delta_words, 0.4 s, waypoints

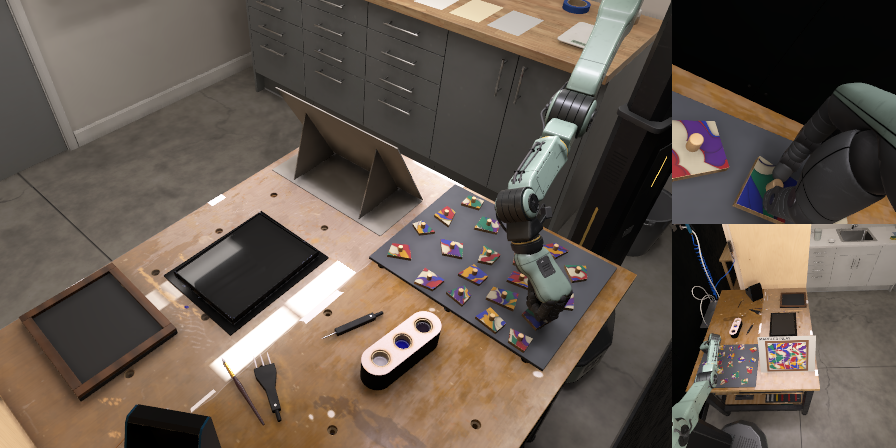R 458 988 749, 0 100 -1, 52 -1 -86, 0, tips 19 42 149, 21 71 151, 8 52 90, -13 48 80. Base. Camera 1027, 0 69 72, 100 0 0

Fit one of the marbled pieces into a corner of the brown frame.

R up 2 close 1t500502499i500498499m500500497r500500497
